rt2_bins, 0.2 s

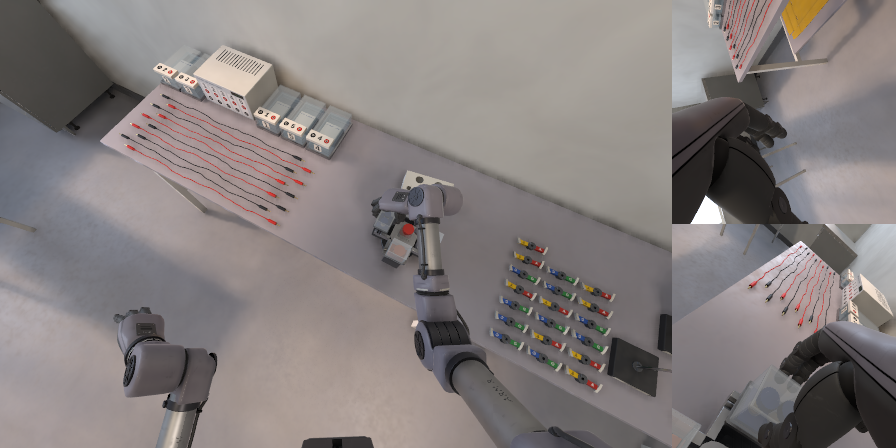R 531 -171 153, 1 0 -100, 50 86 0, 42, tips 16 18 124, 23 75 125, 5 75 125, -12 43 56, -28 40 51. L 189 449 262, -34 69 -63, -94 -21 27, 96, tips 15 12 123, 26 -105 124, 5 -106 125, -16 -106 122, -40 -102 103. Base. Camera 216 -2 916, 36 -1 -93, -3 -100 0

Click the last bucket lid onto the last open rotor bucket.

0 127 128 121 128 128 128 184 128 128 128 128 128 128 128 128 128 128 128 128 128 128 128 128 128 128 128 128 128 0 128 128 128 128 128 128 128 128 128 128 128 128 128 128 128 128 128 128
